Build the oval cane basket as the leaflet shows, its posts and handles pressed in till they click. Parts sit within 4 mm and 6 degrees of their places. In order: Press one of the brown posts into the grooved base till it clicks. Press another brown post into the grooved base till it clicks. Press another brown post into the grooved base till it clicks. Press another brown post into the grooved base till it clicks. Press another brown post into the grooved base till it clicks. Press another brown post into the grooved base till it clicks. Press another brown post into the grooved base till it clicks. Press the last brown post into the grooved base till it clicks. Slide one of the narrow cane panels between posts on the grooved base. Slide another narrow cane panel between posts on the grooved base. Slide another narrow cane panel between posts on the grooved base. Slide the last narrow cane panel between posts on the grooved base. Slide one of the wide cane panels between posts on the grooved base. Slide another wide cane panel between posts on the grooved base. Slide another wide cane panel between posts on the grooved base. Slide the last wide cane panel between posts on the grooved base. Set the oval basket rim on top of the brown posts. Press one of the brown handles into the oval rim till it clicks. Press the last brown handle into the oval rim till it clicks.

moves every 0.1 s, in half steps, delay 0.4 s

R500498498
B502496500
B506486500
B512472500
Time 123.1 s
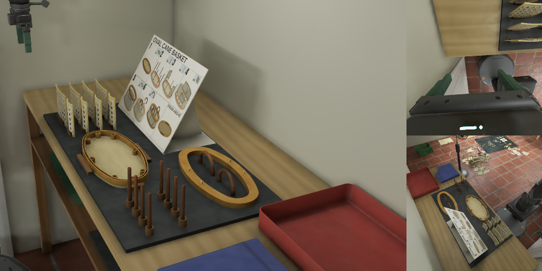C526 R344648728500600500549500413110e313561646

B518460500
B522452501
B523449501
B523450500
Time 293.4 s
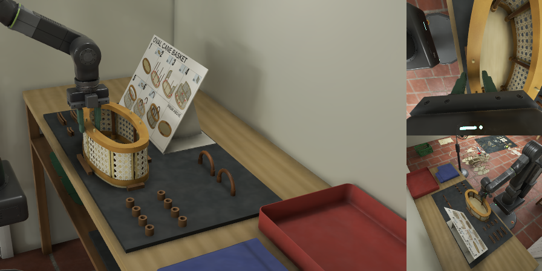C526 R424672612499600500589500546036e351558599

R620508499
R622514499
R621514497
R621514497
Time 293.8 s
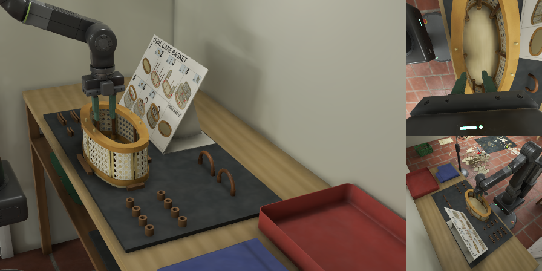C526 R438662612500600500589500546036e356559601

R621514497
R620516499
R620516499
R618518499
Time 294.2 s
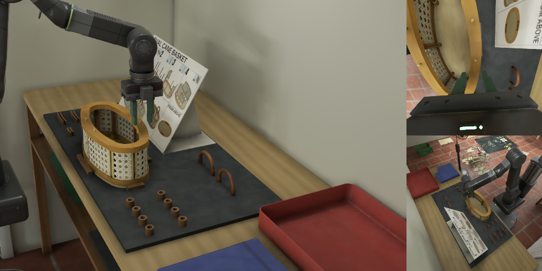C526 R466665611499600500589501546036e380565606

R612524498
R588544499
R558560500
R526552502
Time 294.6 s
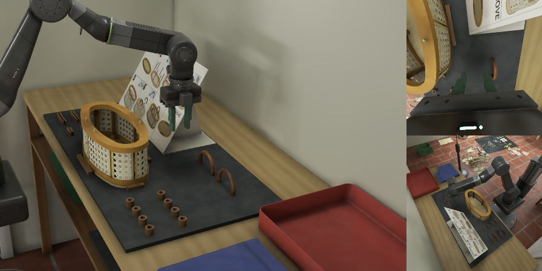C526 R493669611499600500589501546036e404577609

R506538500
R498518500
hold
hold
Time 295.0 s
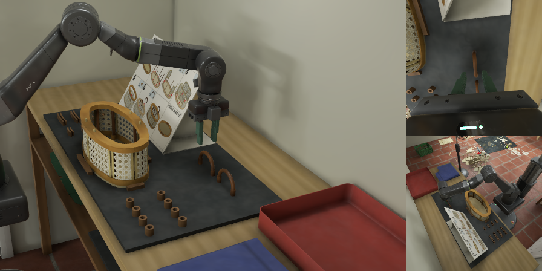C526 R511680611499600500589501546036e421593611

R496498502
hold
R498506502
R498522502
R498532500
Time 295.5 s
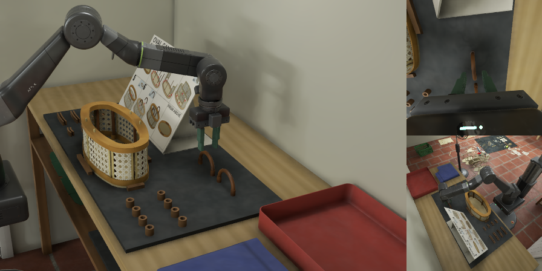C526 R511684611500600500589500546036e423595611

R498528500
R496518500
R496508502
hold
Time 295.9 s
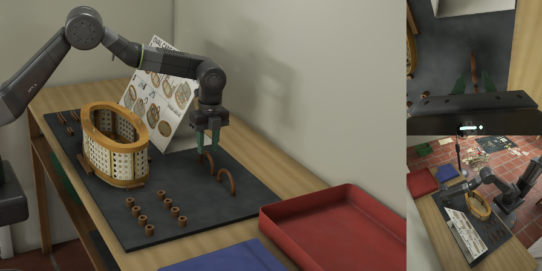C526 R511687611499600500589500546036e424596611

hold
hold
hold
hold
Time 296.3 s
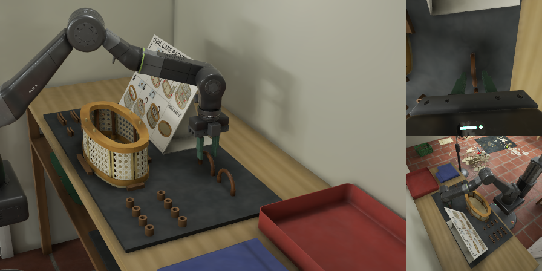C526 R511691611500600500589500546036e425597611

hold
R498496502
hold
hold
R496498500
R496498500500500498464
R498498500
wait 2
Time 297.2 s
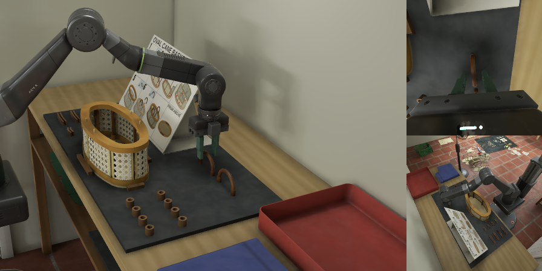C526 R511691611500600500589500546036e425597611

hold
hold
hold
hold
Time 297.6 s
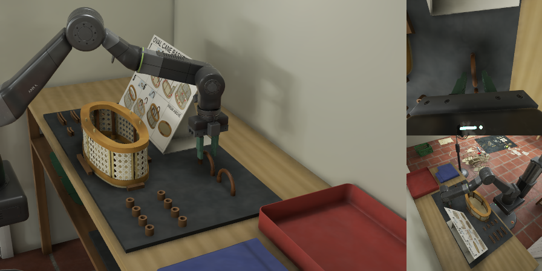C526 R511691611500600500589500546024e425597611

R498478500
R492458501
R461438511
R428428525
R405426531
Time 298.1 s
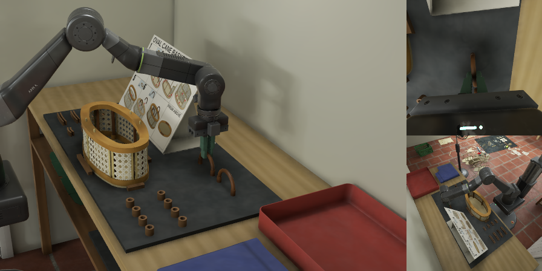C526 R511690611500600500589500546010e425597611

R395432532
R393436534500500502500
R391436534
R391436534
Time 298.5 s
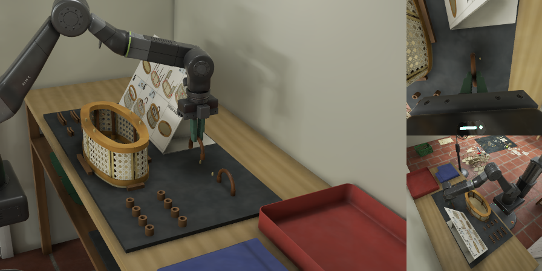C526 R500676614501600500589499546010e415587612

R393438534
R399446533
R414458528
R443486518
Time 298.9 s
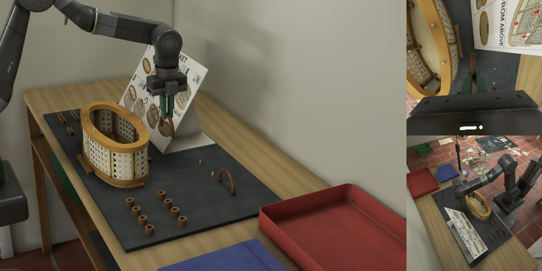C526 R477662622501600500589499546010e394572612

R473512508
R492516501
R498506500
hold
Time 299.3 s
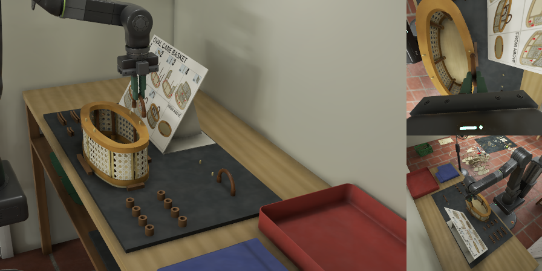C526 R457652628501600500589499546010e373563609

hold
hold
hold
hold
R500500498
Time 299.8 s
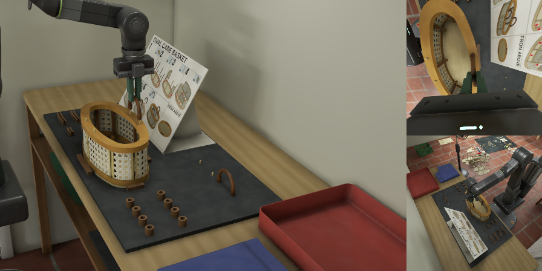C526 R455655629500600500589500546010e371562609

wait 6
R498500500
R498504500500498498500
R500508500
R498508498
R498510498
R498510500
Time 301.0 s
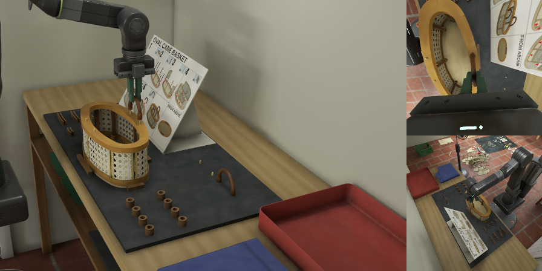C526 R455655629500600500589500546010e371563609

R498510500
R498508500
hold
hold
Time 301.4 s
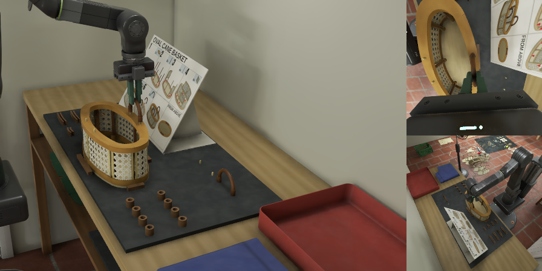C526 R455657628501600500588499547010e372563609

R498508500
R498514500
R498520500
R498526500
